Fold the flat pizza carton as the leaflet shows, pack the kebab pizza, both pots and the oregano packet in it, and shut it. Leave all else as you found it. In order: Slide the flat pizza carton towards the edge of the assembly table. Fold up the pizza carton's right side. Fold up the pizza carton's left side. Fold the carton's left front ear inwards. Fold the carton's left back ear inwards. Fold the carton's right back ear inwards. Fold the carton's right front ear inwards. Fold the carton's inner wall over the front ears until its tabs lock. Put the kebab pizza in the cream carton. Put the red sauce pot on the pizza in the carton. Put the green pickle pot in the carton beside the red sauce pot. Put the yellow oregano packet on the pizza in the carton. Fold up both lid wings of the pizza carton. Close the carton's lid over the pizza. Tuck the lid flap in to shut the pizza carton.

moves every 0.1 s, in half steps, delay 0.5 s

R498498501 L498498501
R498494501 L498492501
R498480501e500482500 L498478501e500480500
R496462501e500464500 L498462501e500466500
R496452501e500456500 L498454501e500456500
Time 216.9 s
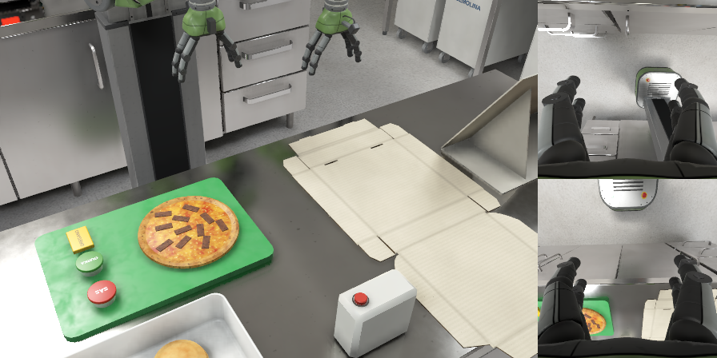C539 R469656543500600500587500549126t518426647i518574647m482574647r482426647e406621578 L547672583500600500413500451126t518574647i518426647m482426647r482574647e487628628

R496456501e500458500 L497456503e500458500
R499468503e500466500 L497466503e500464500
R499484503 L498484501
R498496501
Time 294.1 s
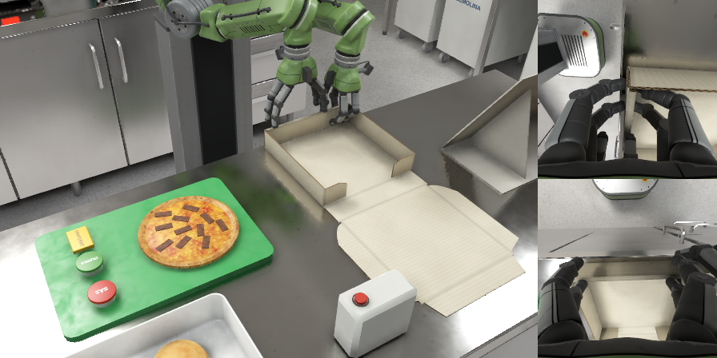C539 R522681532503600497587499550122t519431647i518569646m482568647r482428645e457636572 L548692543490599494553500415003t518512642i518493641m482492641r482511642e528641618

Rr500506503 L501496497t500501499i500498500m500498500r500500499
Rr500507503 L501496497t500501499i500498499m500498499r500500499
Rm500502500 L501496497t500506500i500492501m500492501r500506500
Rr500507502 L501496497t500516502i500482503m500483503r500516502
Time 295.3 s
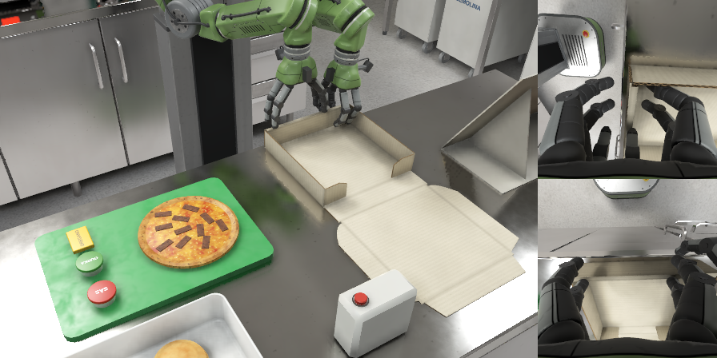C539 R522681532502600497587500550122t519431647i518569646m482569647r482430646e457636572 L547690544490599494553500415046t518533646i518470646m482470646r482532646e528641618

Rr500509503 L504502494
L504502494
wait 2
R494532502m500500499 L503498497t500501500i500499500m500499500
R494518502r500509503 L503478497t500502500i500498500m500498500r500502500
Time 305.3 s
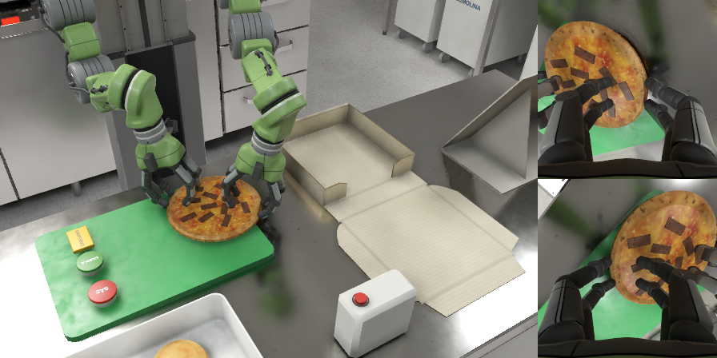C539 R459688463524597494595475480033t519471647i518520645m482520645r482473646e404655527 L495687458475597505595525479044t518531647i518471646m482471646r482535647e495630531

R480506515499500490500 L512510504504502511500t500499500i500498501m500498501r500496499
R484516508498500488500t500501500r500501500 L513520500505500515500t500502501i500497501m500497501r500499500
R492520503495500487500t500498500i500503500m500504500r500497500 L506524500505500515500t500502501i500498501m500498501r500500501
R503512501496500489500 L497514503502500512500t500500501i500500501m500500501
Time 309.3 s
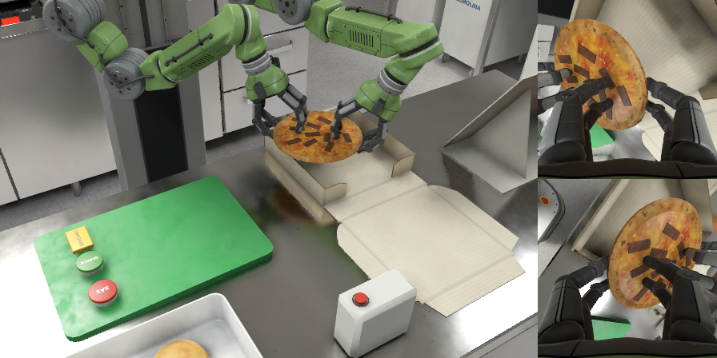C539 R520673507540591488588458476043t519471647i518530646m482530647r482470647e428653530 L554673497458590511587543476043t518529647i518470647m482471647r482530646e525614545

R503542497503500509500t500496500i500506500m500505500r500500499e511502496 L487542505497500486500t500504500i500496500m500496501r500500499e475536513
R503534497503500509500i500504500e519486493 L487534505495500487500e475532513
R506530498504500511500t500494500i500505500m500509500r500498499 L487530505496500489500t500505500i500493500m500494500r500502500
R506528498504500511500i500502500r500500499 L489530504498500488500i500495500
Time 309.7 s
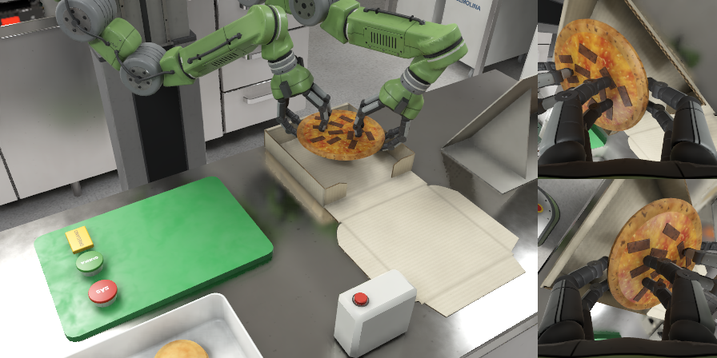C539 R531679511539591488588459476046t519469646i518531647m482531646r482470647e435651531 L565678502459591511587542476046t518531646i518469647m482469646r482531646e531617545

R502520499505500513500t500495500i500505500m500508500r500499499 L492522503497500486500t500504500i500495500m500494500r500501500
R498508501503500516500t500496500i500506500m500507500r500499499 L498510501494502483500t500503499i500496500m500494500r500501499
R494502502503500516500t500497500i500506500m500506500r500499499 L500504500494500483500t500503499m500494500r500501499
R492500503503500516500t500496500i500504500m500505501r500498500 L500502500496500482500t500504499i500497500m500494500r500502499
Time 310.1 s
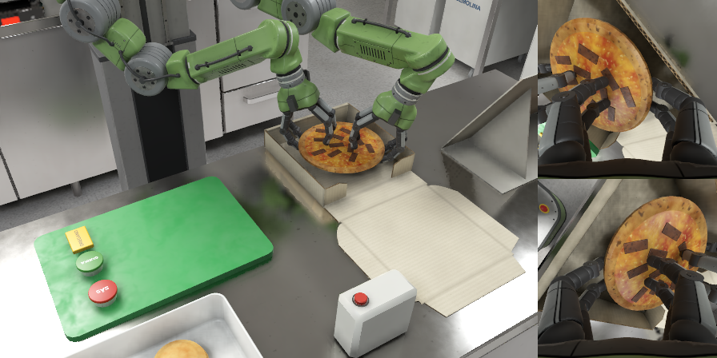C539 R532687511533594490590466475057t519463646i518536647m482536646r482464647e438649530 L563686502467594509590534475057t518538647i518465647m482465647r482537647e526623548

R492500501505500515500i500502500m500501501r500498500 L500502500497500484500t500503500m500498500r500502500
R494496500505500515500t499500500m500498500 L500496500495500485500t500500501
R496470501t500502500m500496500 L500470500497500491500t500498501i500499500m500502500
R496440501r500499501 L498440501
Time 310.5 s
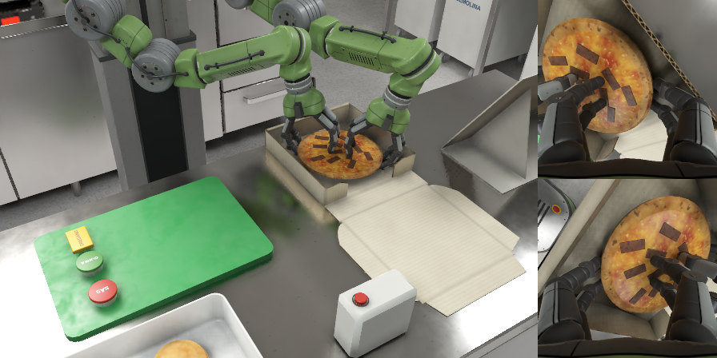C539 R532690511523597493593476474068t519457646i518542647m482544646r482459646e443647529 L563690502477597506593524474067t518543646i518459647m482458646r482541646e521629551

R496424501 L498422501
R490426497501500502500t500503500i500497500m500498500r500504500 L498426505500502500500t500497500i500503500m500503500r500497500
R467442471t500505500i500495500m500495500r500505500 L501448521499514498500t500492500i500509500m500508500r500491500
R439464445t500505500i500495500r500505500e489500487 L502472537499528496500t500488500i500512500m500512500r500488500e492490520
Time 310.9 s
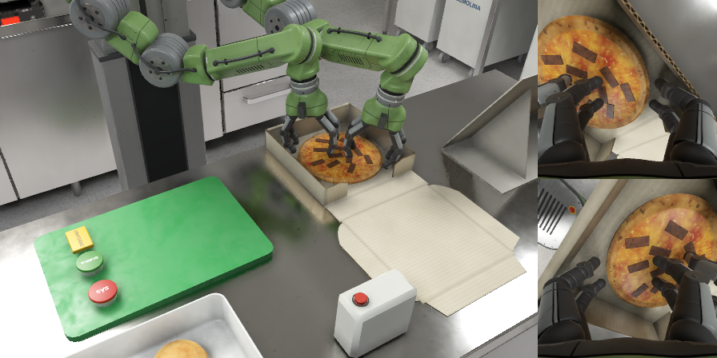C539 R531690511514599496595485473072t518455646i518543647m482545647r482458646e447644528 L564690502486599503595514473071t518545646i518458647m482455646r482543646e517632553

R425476429500498500500t500505500i500495500m500495500r500504500e481510483 L502486544496534495500t500488500i500512500m500512500r500488500e486496526
R421480424500496500500t500503500i500496500r500504500e481512481 L502486544496536495500t500489500i500510500m500511500r500490500e486496526
R422490421499490503500t500506499i500491499m500491499r500510499e481512481 L503486546496536495500t500496499i500506499m500505499r500494499e486498526
R426498420499484503500t500501500i500498500m500498500r500502500e483510482 L503486546496536495500t500498500i500502500m500501500r500499500e486498526
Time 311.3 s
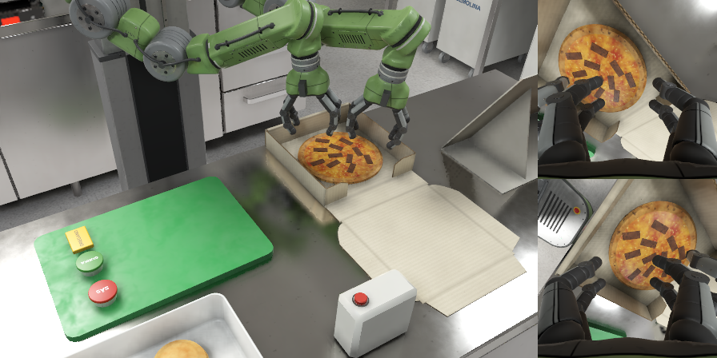C539 R530675510514599496595486473068t518458646i518542647m482542647r482459647e450639527 L564675503487599503595513472066t518542647i518459647m482458646r482541646e517626554

R428502419499482504500i500501500r500498500e483508481 L506488547498536494500t500499500i500501500m500501500r500499500e486500526
R427504417499482504500m500503500 L505488545498536494500t500495499i500506499m500506499r500495499
R429504417499480504500r500498500 L505486545496534495500t500499500i500501500m500501500r500499500
R428506419499480504500 L503488546496534495500t500498500i500503500m500502500r500498500
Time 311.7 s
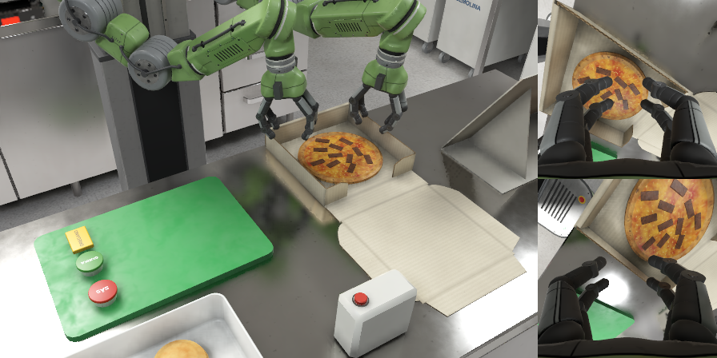C539 R513670493513599496596486477054t518465646i518535646m482535647r482466646e441643520 L566671513492600503584508446037t518526646i518473647m482473646r482527646e513624561

R429502419498480505500 L503486546496536495500t500501501i500498501m500499501r500501501
R429502419498482505500 L502486544498534494500
R429502419499482504500 L501490527499520496500
R429504419499480504500
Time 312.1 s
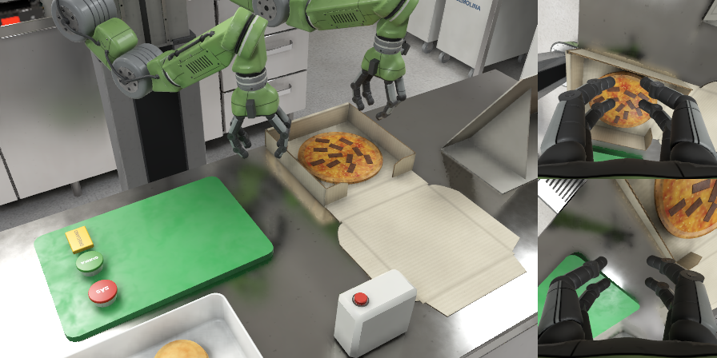C539 R500670478512599498599488488054t518465646i518535646m482535647r482464646e435644516 L567669521496600502569504428031t518524646i518476646m482475646r482524646e510625565

R429504419497480503500
R429504419497482503500
R429502419498482505500
R430500421499482504500
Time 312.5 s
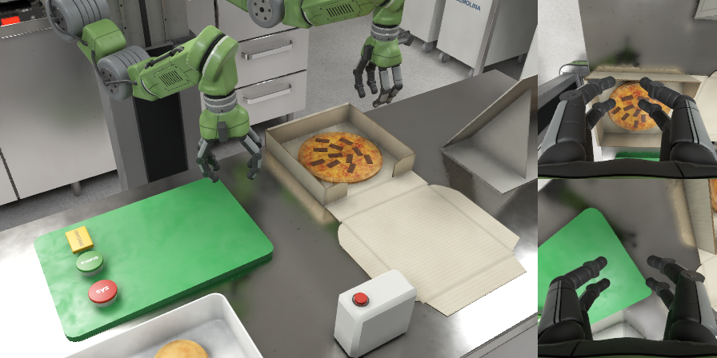C539 R486671461509600499600491502055t518465646i518535646m482536646r482464646e429642509 L568667530500600500550500413033t518524647i518475647m482475647r482525646e507628570

R430500421499482504500
R430502421497480503500
R430502421497480503500
R430502421498482505500
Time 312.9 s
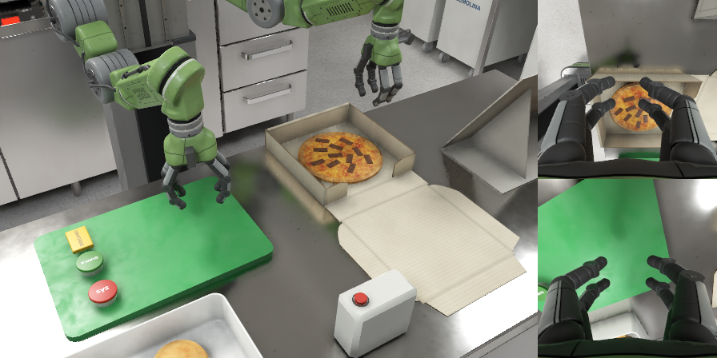C539 R469672441506600500598494519055t518465646i518535646m482536646r482464646e424639500 L569667530500600500549500413033t518525647i518475647m482474647r482525647e507628571

R430502421498482505500
R430502421499482503500
R432500420499480503500
R436500425497482503500
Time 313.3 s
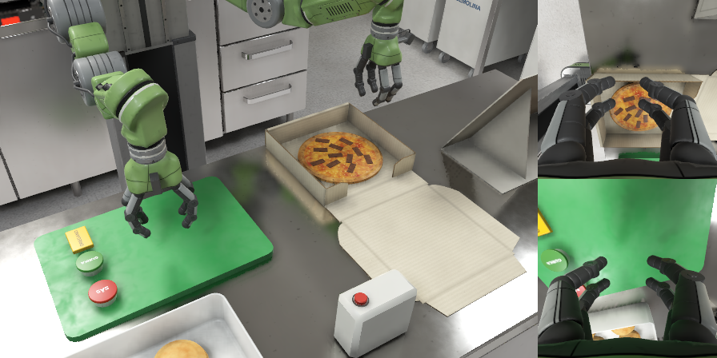C539 R456673426504600500595496531055t518465646i518535646m482536646r482464646e421636492 L568667530500600500549500413033t518525647i518475647m482474647r482525647e507628571

R459500455497490503500
R485498486
hold
hold
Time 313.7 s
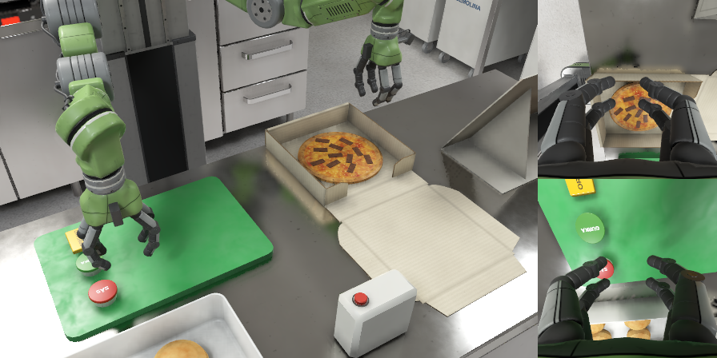C539 R442674409502600501590498543055t518465646i518535646m482536646r482464646e418630481 L568667530500600500549500413033t518525647i518475647m482474647r482525647e507628571

R501498504
hold
R498500501
L497500499
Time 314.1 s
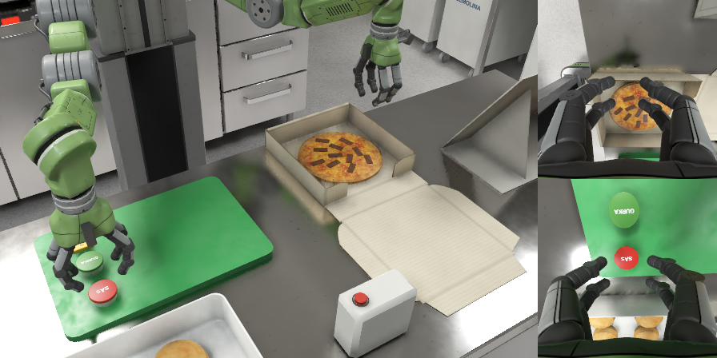C539 R434674400500600500587500549055t518465646i518535646m482536646r482464646e415625474 L568667530500600500549500413033t518525647i518475647m482474647r482525647e507628571

hold
hold
hold
R498526505500498500500 L499498503
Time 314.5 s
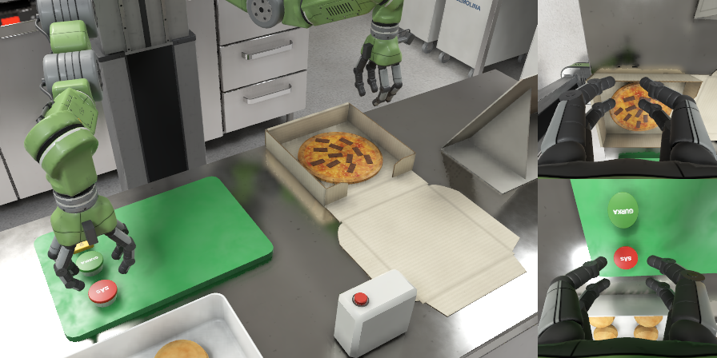C539 R435674400500600500587500549055t518465646i518535646m482536646r482464646e415625474 L568667530500600500549500413033t518525647i518475647m482474647r482525647e507628571

R494552506
R493560505
R496550501
R499540503
R499528504
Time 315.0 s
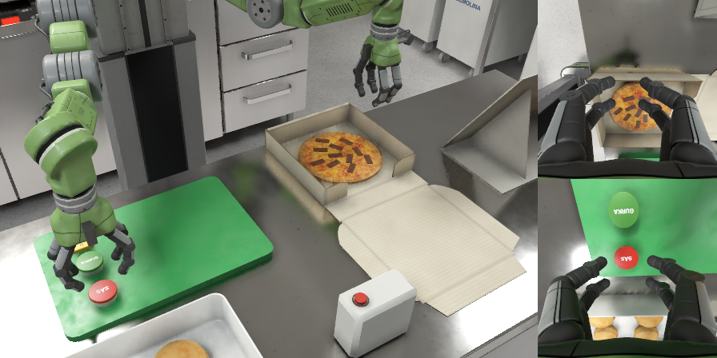C539 R435674400500600500587500549055t518465646i518535646m482536646r482464646e415625474 L568667530500600500549500413033t518525647i518475647m482474647r482525647e507628571

R499514503
hold
R499498503
Rt500503500i500498500m500497500r500503500
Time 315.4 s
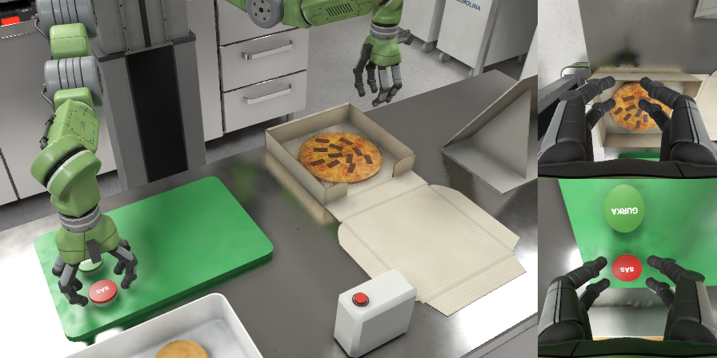C539 R434685400500600500587500550055t518465646i518535646m482536646r482464646e414629475 L568667530500600500549500413033t518525647i518475647m482474647r482525647e507628571

Rt500505500i500495500m500495500r500505500
hold
Rt500505500i500495500m500495500r500505500
Rt500505500i500495500m500495500r500505500
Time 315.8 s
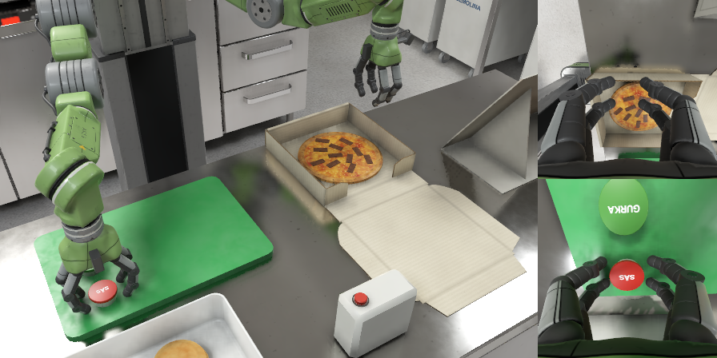C539 R434690401500600500587500550055t518465646i518535646m482536646r482464646e414630475 L568667530500600500549500413033t518525647i518475647m482474647r482525647e507628571

Rt500505500i500495500m500495500r500505500
Rt500505500i500495500m500495500r500505500
Rt500505500i500495500m500495500r500505500
Rt500505500i500496500m500495500r500505500
Rt500505500i500496500m500495500r500505500
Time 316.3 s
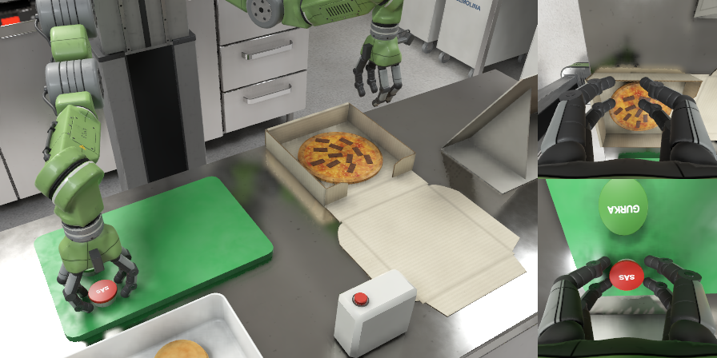C539 R434690401500600500587500550045t518470646i518531646m482531646r482469646e414630476 L568667530500600500549500413033t518525647i518475647m482474647r482525647e507628571

Rt500499500i500496500m500501500r500501500
Rt500501500i500499500m500498500r500501500
Rt500505498i500495498m500493498r500506498
Rt500509497i500490496m500487496r500512496
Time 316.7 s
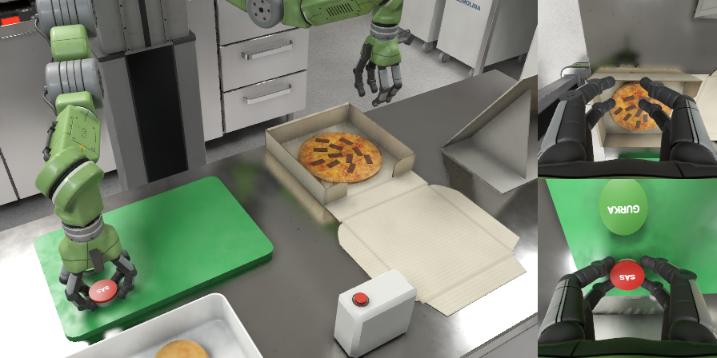C539 R434690401500600500587500550032t518477646i518525646m482525646r482475646e414630476 L568667530500600500549500413033t518525647i518475647m482474647r482525647e507628571

R499494503t500509497i500487496m500485495r500515495
R499472503
R499446503
R499434503r500512496
